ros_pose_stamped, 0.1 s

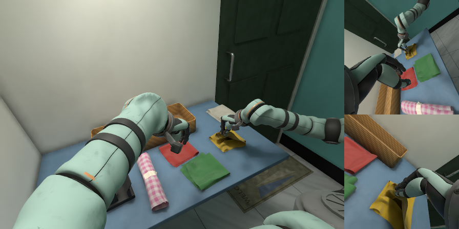R 563 10 850, 12 15 -98, 99 -3 12, 0, tips 10 32 106, 18 39 105, 3 42 107. L 439 274 1005, 10 -1 -99, -47 88 -6, 23, tips 12 -22 105, 18 -57 105, 4 -57 105. Base. Camera 88 427 1370, 77 -31 -56, -42 -91 -8
right_pose: {position: {x: 0.5626, y: 0.0097, z: 0.8497}, orientation: {x: -0.712, y: -0.695, z: -0.096, w: 0.013}}
right_gripper: {position: 0.0000}
right_thumb: {thumb_x: 0.0102, thumb_y: 0.0322, thumb_z: 0.1055}
right_index: {index_x: 0.0179, index_y: 0.0394, index_z: 0.1046}
right_middle: {middle_x: 0.0030, middle_y: 0.0417, middle_z: 0.1066}
left_pose: {position: {x: 0.4393, y: 0.2737, z: 1.0054}, orientation: {x: -0.244, y: 0.968, z: -0.016, w: 0.049}}
left_gripper: {position: 0.0226}
left_thumb: {thumb_x: 0.0124, thumb_y: -0.0217, thumb_z: 0.1046}
left_index: {index_x: 0.0177, index_y: -0.0568, index_z: 0.1051}
left_middle: {middle_x: 0.0039, middle_y: -0.0570, middle_z: 0.1050}
base: {forward: 0.0000, left: 0.0000, turn_left: 0.000}

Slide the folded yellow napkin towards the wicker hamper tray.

right_pose: {position: {x: 0.5615, y: 0.0038, z: 0.8537}, orientation: {x: -0.707, y: -0.698, z: -0.108, w: 0.032}}
right_thumb: {thumb_x: 0.0139, thumb_y: 0.0463, thumb_z: 0.1013}
right_index: {index_x: 0.0166, index_y: 0.0318, index_z: 0.1018}
right_middle: {middle_x: 0.0033, middle_y: 0.0363, middle_z: 0.1037}
left_pose: {position: {x: 0.4395, y: 0.2740, z: 1.0051}, orientation: {x: -0.244, y: 0.968, z: -0.016, w: 0.049}}
left_gripper: {position: 0.0229}
left_thumb: {thumb_x: 0.0122, thumb_y: -0.0214, thumb_z: 0.1046}
left_index: {index_x: 0.0176, index_y: -0.0569, index_z: 0.1051}
left_middle: {middle_x: 0.0035, middle_y: -0.0570, middle_z: 0.1047}
base: {forward: -0.0001, left: -0.0002, turn_left: 0.000}
